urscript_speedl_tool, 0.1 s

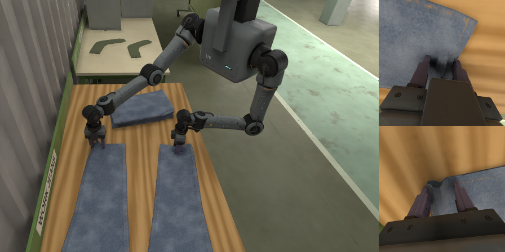R -361 996 966, 3 100 0, 99 -3 11, 46. L 47 995 994, -9 100 -2, -11 1 99, 48. Base. Camera 1810, 7 64 77, 99 -12 0

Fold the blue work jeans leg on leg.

speedl(in_tool([-0.001, 0.006, -0.002, 0.00, 0.00, 0.00]), a=5) # right
rq_move(144) # right
speedl(in_tool([0.000, -0.006, 0.000, -0.04, 0.00, -0.01]), a=5) # left
rq_move(152) # left
set_base([0.000, 0.000, 0.00])
